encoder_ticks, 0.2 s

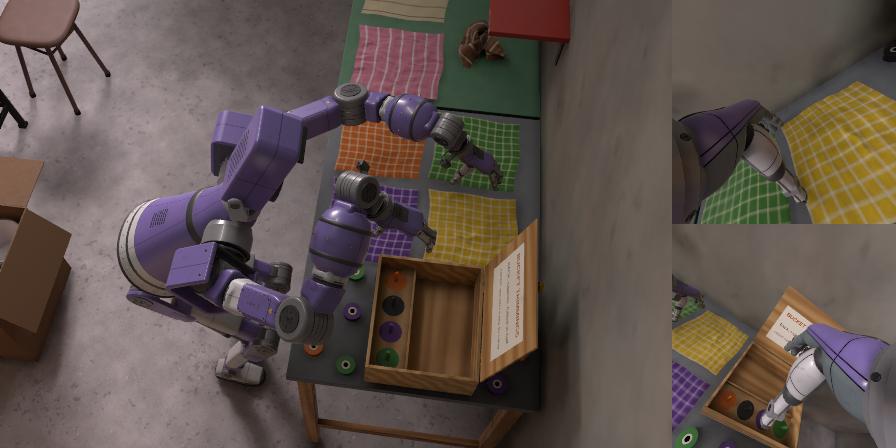R joints 158 30 -72 94 87 -106 63, 510 -77 1152, 0 0 -100, 100 0 0, 96, tips 15 -12 123, 21 106 124, 4 106 125, -13 107 122. L joints 117 44 -66 75 64 -73 31, 696 261 883, -2 -5 -100, -100 -2 2, 96, tips 15 12 123, 21 -106 124, 4 -106 125, -13 -107 122. Torso joints 266. Base. Camera 480 -864 2583, -8 49 -87, 99 14 -1
3850,2389,1230,3114,3035,843,2760,96,15,-12,123,21,106,124,4,106,125,-13,107,122,3384,2549,1295,2900,2776,1220,2397,96,15,12,123,21,-106,124,4,-106,125,-13,-107,122,266,0,0,2048

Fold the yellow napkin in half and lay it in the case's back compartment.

3850,2389,1230,3115,3035,843,2761,96,15,-12,123,21,106,124,4,106,125,-13,107,122,3412,2528,1251,2893,2764,1232,2403,96,15,12,123,21,-106,124,4,-106,125,-13,-107,122,267,0,0,2048
